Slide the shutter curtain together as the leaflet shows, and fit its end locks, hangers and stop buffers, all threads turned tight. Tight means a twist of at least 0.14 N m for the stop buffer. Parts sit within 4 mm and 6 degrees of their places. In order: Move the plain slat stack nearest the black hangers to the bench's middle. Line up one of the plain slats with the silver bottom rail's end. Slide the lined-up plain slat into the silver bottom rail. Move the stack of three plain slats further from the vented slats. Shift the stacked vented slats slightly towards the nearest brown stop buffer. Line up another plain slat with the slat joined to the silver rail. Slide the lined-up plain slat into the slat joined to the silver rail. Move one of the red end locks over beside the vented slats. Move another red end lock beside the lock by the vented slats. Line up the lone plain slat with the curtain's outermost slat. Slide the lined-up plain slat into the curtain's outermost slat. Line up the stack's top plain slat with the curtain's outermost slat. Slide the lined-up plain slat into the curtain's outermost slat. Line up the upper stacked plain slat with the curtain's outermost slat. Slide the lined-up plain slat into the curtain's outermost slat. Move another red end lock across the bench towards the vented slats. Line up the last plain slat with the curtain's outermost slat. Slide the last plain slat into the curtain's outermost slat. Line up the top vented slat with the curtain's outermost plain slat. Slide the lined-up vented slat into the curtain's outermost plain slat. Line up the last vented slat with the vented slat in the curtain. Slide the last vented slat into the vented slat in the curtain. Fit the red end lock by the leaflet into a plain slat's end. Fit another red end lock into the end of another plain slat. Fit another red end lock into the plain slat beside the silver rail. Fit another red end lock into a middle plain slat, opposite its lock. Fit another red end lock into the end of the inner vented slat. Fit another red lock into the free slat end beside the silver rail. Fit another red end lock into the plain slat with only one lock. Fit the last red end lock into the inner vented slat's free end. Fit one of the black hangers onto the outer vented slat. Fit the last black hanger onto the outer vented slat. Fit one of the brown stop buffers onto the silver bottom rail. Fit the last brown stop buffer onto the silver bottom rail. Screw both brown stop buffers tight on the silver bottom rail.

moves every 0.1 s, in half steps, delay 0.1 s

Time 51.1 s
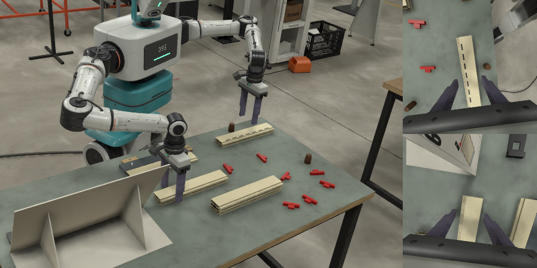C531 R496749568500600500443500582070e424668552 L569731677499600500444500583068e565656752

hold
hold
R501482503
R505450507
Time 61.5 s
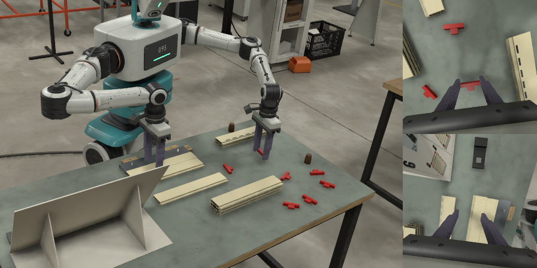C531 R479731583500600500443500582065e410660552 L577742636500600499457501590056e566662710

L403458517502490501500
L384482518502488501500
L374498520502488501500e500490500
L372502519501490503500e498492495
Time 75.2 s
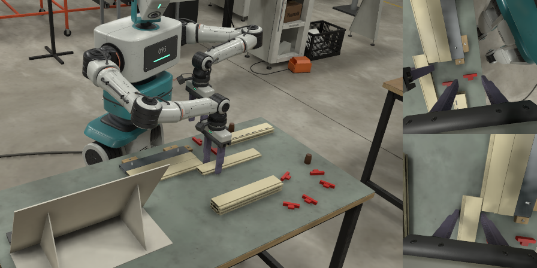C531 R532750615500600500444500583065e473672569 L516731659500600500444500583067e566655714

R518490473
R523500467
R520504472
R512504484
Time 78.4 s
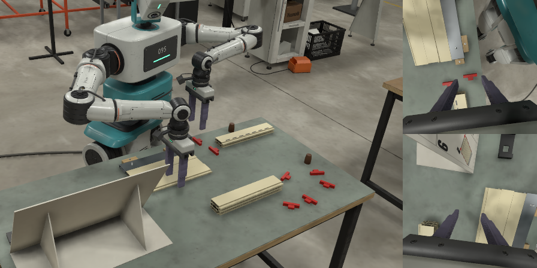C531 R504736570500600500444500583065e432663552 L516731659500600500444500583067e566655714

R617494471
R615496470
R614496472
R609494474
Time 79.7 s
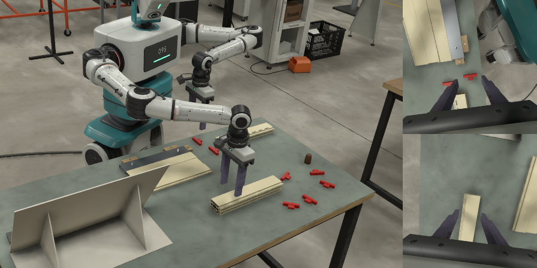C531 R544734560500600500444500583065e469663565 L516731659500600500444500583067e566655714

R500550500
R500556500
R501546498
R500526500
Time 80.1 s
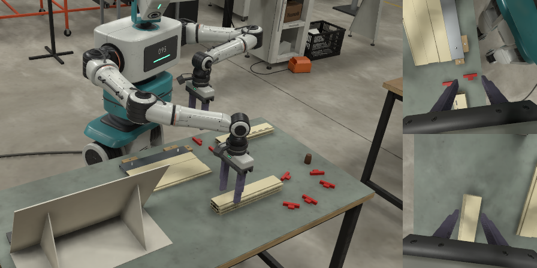C531 R544743560500600500443500583073e470668566 L516731659500600500444500583067e566655714

R500508500
hold
hold
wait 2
R500500500500500500462
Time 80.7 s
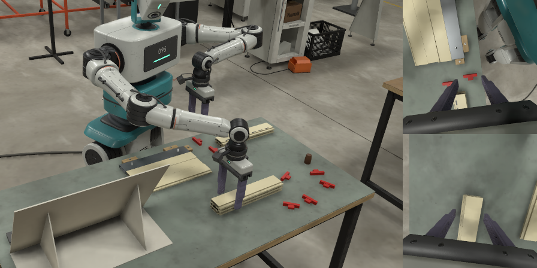C531 R544746560500600500444500583082e470669566 L516731659500600500444500583067e566655714

hold
hold
hold
hold
hold
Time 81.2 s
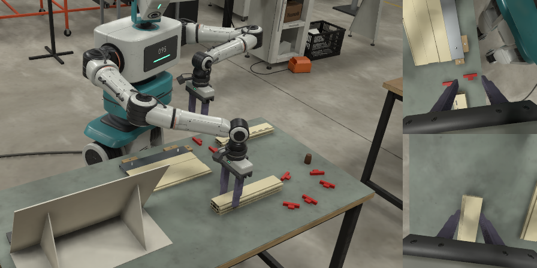C531 R544746560500600500444500583055e470669566 L516731659500600500444500583067e566655714

R501484507
R501456521e502470496
R505448549 Le500494500
R508466589
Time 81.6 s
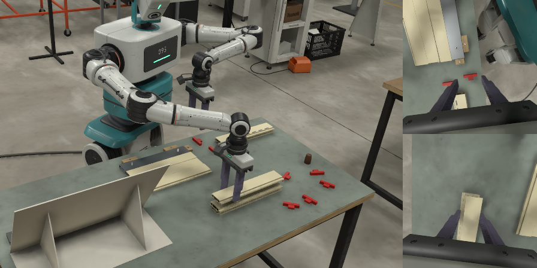C531 R544739566500600499444501583055e469664566 L516731659500600500444500583067e566655714

R510486614
R511498622
R510498623
R510498623
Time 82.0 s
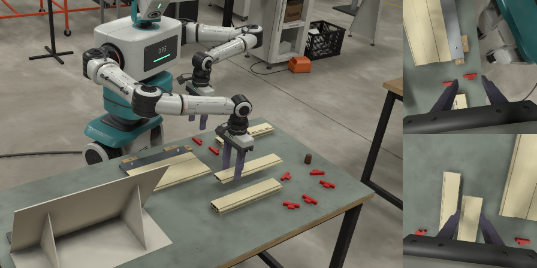C531 R547737591500600499444501583055e475663570 L516731659500600500444500583067e566654714

R509508612
R508526591503502499500
R506538561
R502542528
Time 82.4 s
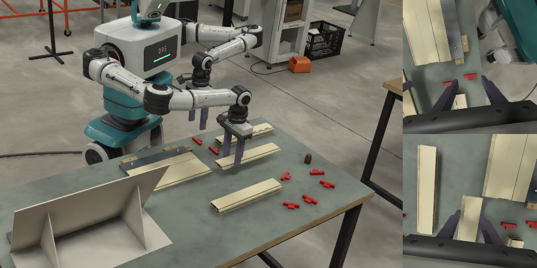C531 R548742611500600500444500583055e482666577 L516731659500600500444500583067e566654714

R501532507
R499516502
hold
hold
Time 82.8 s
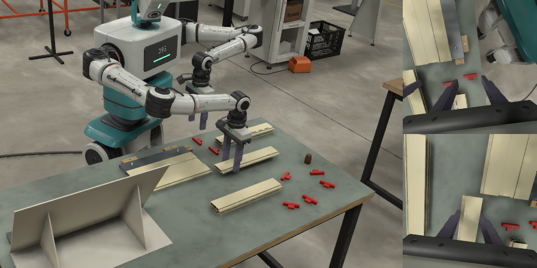C531 R548746612500600500444500583055e482668578 L516731659500600500444500583067e566654714

hold
R501512498
R501524498
R500526500
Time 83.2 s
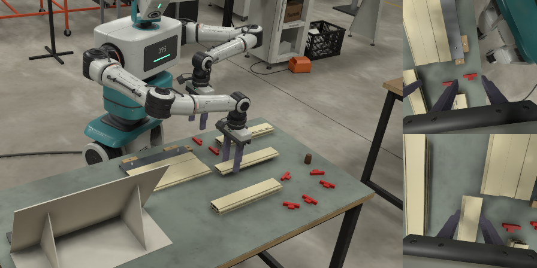C531 R548749612500600500444500583055e482669578 L516731659500600500444500583067e566654714

R498520499
R491512496
R483504489
R475500483
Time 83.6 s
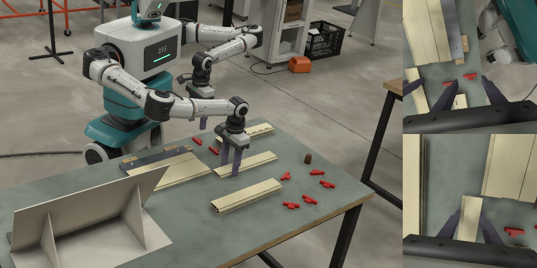C531 R546752611500600500444500583055e481670577 L516731659500600500444500583067e566654714

R470500479
R467500477
R467500477
R478500485
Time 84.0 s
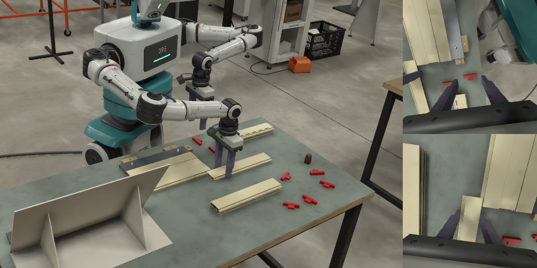C531 R540752606500600500444500583055e475670570 L516731659500600500444500583067e566654714

hold
hold
hold
R502502501500500500510
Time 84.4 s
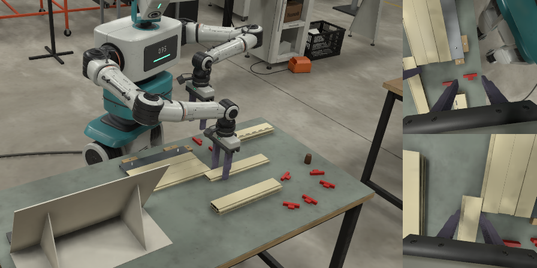C531 R539752606500600500444500583055e474670570 L516731659500600500444500583067e566654714

hold
hold
hold
hold
hold
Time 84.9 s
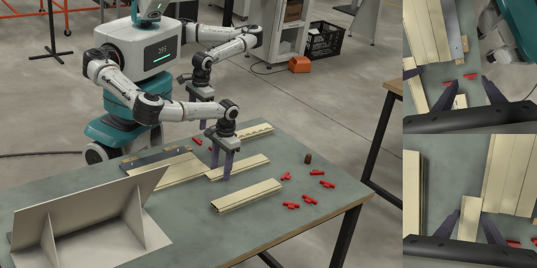C531 R539752606500600500444500583065e474670570 L516731659500600500444500583067e566654714

R499496502
R500486500
R502476496
R511484483
R520498468
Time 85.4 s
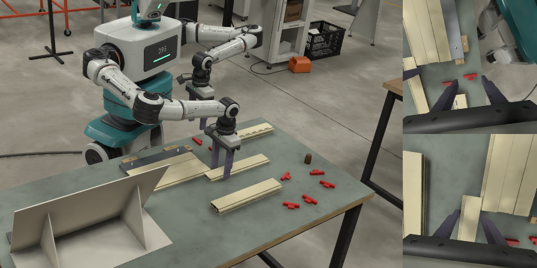C531 R539748605500600500444500583065e474668570 L516731659500600500444500583067e566654714

R520504468
R516504477
R508504488
R498506495
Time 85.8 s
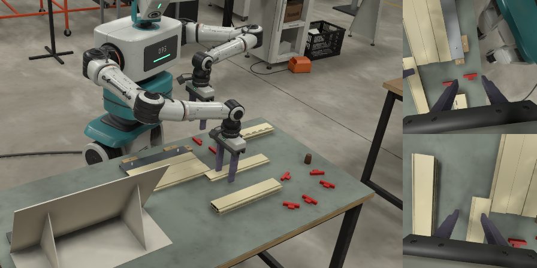C531 R543749599500600500444500583065e475669570 L516731659500600500444500583067e566654714

R470506479
R440506459
R422506446
R415506442
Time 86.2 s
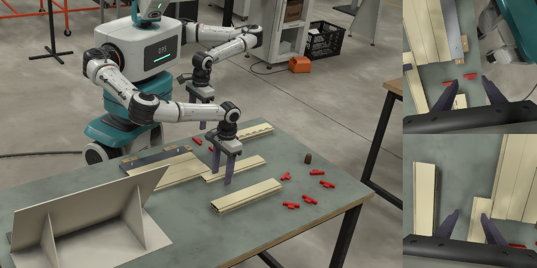C531 R535749594500600500444500583065e465668563 L516731659500600500444500583067e566654714

R413506441
R413506441
R413506441
R411506440
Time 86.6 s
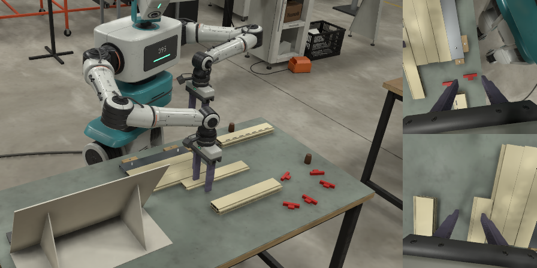C531 R517749581501600500444500583065e445667554 L516731659500600500444500583067e566654714

R410506442499498502500
R412506443
R422506450
R435506459
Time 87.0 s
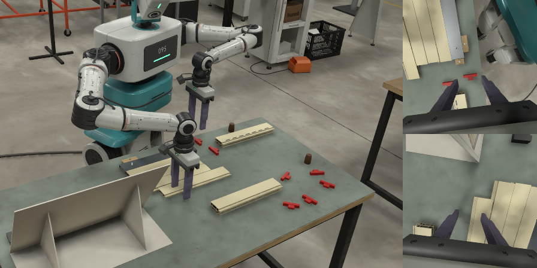C531 R499749569500600500444500583065e425666551 L516731659500600500444500583067e566654714

R461506476499498502500
hold
hold
hold
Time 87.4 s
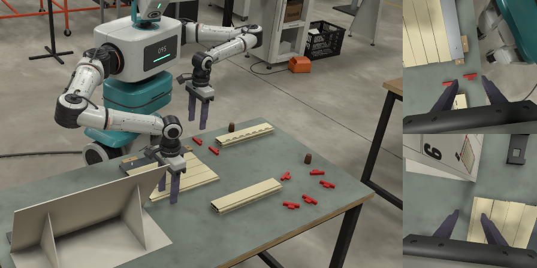C531 R493749565500600501443499582065e420666551 L516731659500600500444500583067e566654714

R498494499
R500478500
R512450499
R528434498e521472497
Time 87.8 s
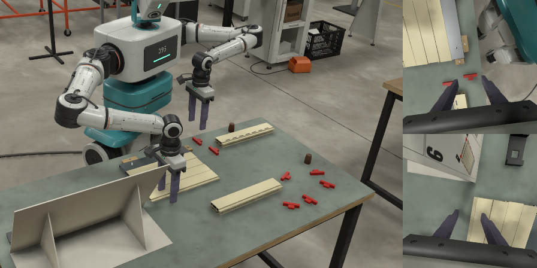C531 R493746565500600500443500582065e420664551 L516731659500600500444500583067e566654714

R568450493
R605476490
R625494490
R628498490
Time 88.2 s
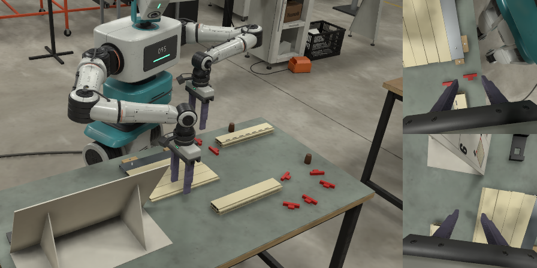C531 R510737563499600500443499582065e440662553 L516731659500600500444500583067e566654714

R626500489
R622502489
R601502490
R573502492497502496500
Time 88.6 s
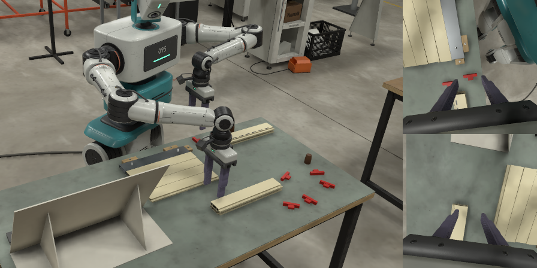C531 R536737561499600501443498582065e464663562 L516731659500600500444500583067e566654714

R538500494
R513502497
hold
hold
